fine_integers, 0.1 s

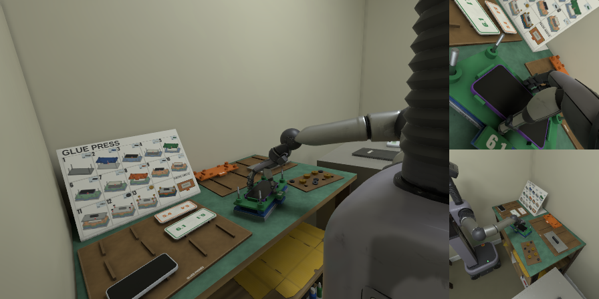R 492 -285 53, -3 10 -99, 95 31 1, 81, tips 13 -7 104, 17 86 105, 3 89 105, -11 87 102. Base. Camera 47 205 366, 77 -59 -24, -63 -77 -10
49232,-28463,5327,-17932,-24748,-1046,8060,1278,-679,10441,1714,8611,10480,334,8932,10521,-1061,8669,10203,0,0,0

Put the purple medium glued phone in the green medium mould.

49311,-28249,6652,-17906,-24721,-985,8051,1204,-886,10340,1708,8618,10476,334,8832,10521,-1056,8690,10198,7,-12,0
